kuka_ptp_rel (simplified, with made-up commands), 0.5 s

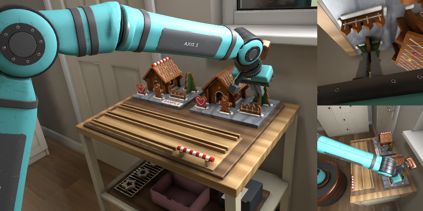R joints 4 19 90 18 40 -32, 953 -22 83, 53 16 -83, -29 96 0, 6. Camera 238 -586 482, 46 78 -42, 83 -55 -13

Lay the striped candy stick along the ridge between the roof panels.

GRIP(32.4)
